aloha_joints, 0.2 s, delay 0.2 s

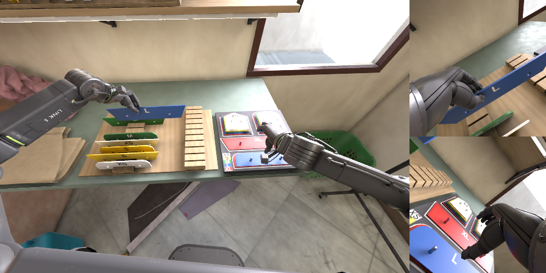R joints 46 60 -66 130 16 -63 63, 499 -178 121, 32 0 -95, 93 22 31, 72, tips 13 -3 105, 18 81 105, 3 81 105, -11 82 102, -23 83 88. L joints 60 64 -58 97 -111 59 -137, 580 303 163, -2 -30 -95, -99 -10 5, 0, tips 13 -33 104, 20 -44 105, 4 -44 105, -8 -34 48, -18 -34 43. Torso joints 718. Base. Head 4 51. Camera 129 6 582, 63 5 -78, 8 -100 0
[1.040, 1.111, -1.014, 1.694, -1.939, 1.022, -2.394, 0.00, 0.013, -0.033, 0.104, 0.020, -0.044, 0.105, 0.004, -0.044, 0.105, -0.008, -0.034, 0.048, -0.018, -0.034, 0.043, 0.811, 1.052, -1.152, 2.263, 0.271, -1.104, 1.092, 0.89, 0.013, -0.003, 0.105, 0.018, 0.081, 0.105, 0.003, 0.081, 0.105, -0.011, 0.082, 0.102, -0.023, 0.083, 0.088, 0.718, 0.000, 0.000, 0.000, 0.076, 0.890]

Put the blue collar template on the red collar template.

[1.097, 0.894, -1.020, 1.688, -1.940, 1.093, -2.242, 0.00, 0.015, -0.051, 0.096, 0.017, -0.034, 0.100, 0.004, -0.036, 0.100, -0.008, -0.035, 0.047, -0.018, -0.035, 0.042, 0.745, 0.989, -1.200, 2.296, -0.178, -1.109, 1.154, 0.89, 0.013, -0.003, 0.105, 0.018, 0.081, 0.105, 0.003, 0.081, 0.105, -0.011, 0.082, 0.102, -0.023, 0.083, 0.088, 0.717, 0.000, 0.000, 0.000, 0.078, 0.890]
